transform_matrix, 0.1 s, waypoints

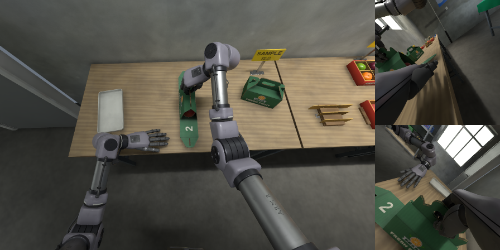R 606 8 159, 9 10 -99, -19 98 8, 0, tips 12 43 122, 21 57 124, 5 56 123, -11 55 122, -30 56 109. L 379 203 -10, 6 -20 -98, -27 94 -21, 29, tips 55 -104 74, 30 -144 97, 5 -153 102, -20 -145 98, -44 -122 86. Base. Head 3 69. Camera 216 3 744, 36 2 -93, 5 -100 0
right matrix: -0.977 -0.194 0.089 0.606 -0.185 0.978 0.100 0.008 -0.107 0.081 -0.991 0.159; gripper: 0.000; thumb: 0.012 0.043 0.122; index: 0.021 0.057 0.124; middle: 0.005 0.056 0.123; ring: -0.011 0.055 0.122; little: -0.030 0.056 0.109
left matrix: -0.961 -0.269 0.058 0.379 -0.275 0.941 -0.199 0.203 -0.001 -0.207 -0.978 -0.010; gripper: 0.029; thumb: 0.055 -0.104 0.074; index: 0.030 -0.144 0.097; middle: 0.005 -0.153 0.102; ring: -0.020 -0.145 0.098; little: -0.044 -0.122 0.086
base: 0.000 0.000 0.000
head: 0.051 1.200

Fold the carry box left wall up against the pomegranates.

right matrix: -0.976 -0.198 0.088 0.613 -0.188 0.977 0.103 0.012 -0.106 0.083 -0.991 0.175; thumb: 0.020 0.075 0.104; index: 0.019 0.036 0.113; middle: 0.005 0.044 0.117; ring: -0.011 0.049 0.119; little: -0.030 0.053 0.109
left matrix: -0.962 -0.269 0.058 0.384 -0.275 0.941 -0.199 0.206 -0.001 -0.208 -0.978 -0.010; thumb: 0.056 -0.104 0.074; middle: 0.005 -0.153 0.103; ring: -0.020 -0.144 0.097
head: 0.059 1.199
